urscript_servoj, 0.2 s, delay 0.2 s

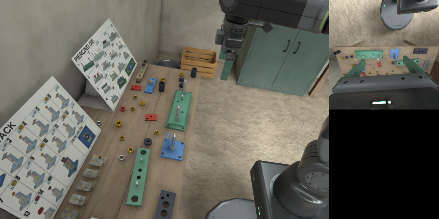R joints 30 10 84 0 85 -30, 361 -244 376, 0 0 -100, 0 100 0, 110. Torso joints 465. Base. Camera 492 400 775, 5 -71 -70, -99 -13 6
servoj([0.5158, 0.1831, 1.4664, -0.0004, 1.4919, -0.5151])
rq_move(0)
set_torso([0.465])
set_base([0.000, 0.000, 0.0000])

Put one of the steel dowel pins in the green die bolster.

set_base([0.029, -0.070, -0.0024])
